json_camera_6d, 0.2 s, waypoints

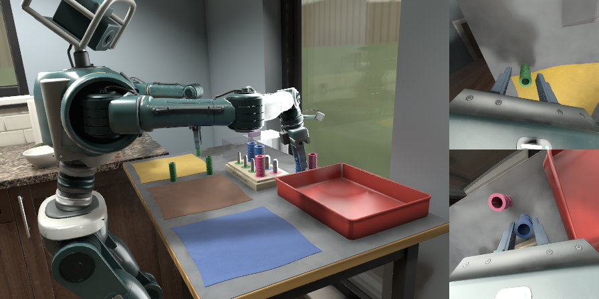R 241 41 1124, 26 92 30, 18 25 -95, 33. L -106 -24 1436, 7 96 28, -3 28 -96, 51. Base. Camera 406, -6 -96 -27
{"right": {"position": [0.241, 0.041, 1.124], "rotation": [0.948, -0.301, 0.101, 0.182, 0.253, -0.950], "gripper": 0.033}, "left": {"position": [-0.106, -0.024, 1.436], "rotation": [0.997, -0.063, -0.051, -0.032, 0.278, -0.960], "gripper": 0.051}, "base": [0.000, 0.000, 0.000]}

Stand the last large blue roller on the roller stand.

{"right": {"position": [0.241, 0.041, 1.124], "rotation": [0.948, -0.301, 0.101, 0.181, 0.253, -0.950], "gripper": 0.030}, "left": {"position": [-0.106, -0.024, 1.436], "rotation": [0.997, -0.063, -0.051, -0.032, 0.278, -0.960], "gripper": 0.051}, "base": [0.000, 0.000, 0.000]}
